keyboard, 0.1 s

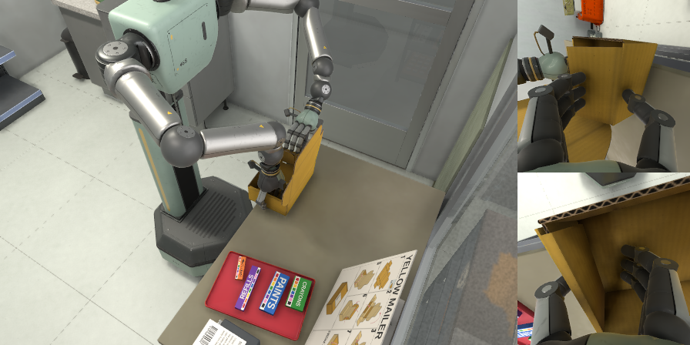R 11 1072 778, -1 100 -2, 64 2 77, 50, tips 0 -35 145, 23 34 146, 0 33 146, -23 33 147. L 105 1002 941, -41 54 -74, 31 84 44, 55, tips 0 38 145, 23 -34 146, 0 -35 147, -23 -36 147. Base. Camera 1934, -2 77 64, 100 3 0

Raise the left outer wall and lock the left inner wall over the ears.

R> z9 L> a2 f1 s2 i3 l2
